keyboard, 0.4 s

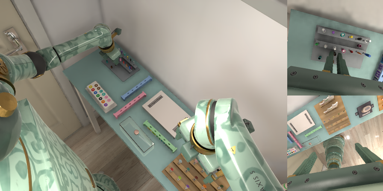R 127 565 156, 0 100 0, 48 0 -88, 110. L -131 894 709, 16 98 13, 68 -1 -74, 11. Base. Camera 932, 1 87 50, 100 -1 0

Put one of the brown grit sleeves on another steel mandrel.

L> d1 f15 s1
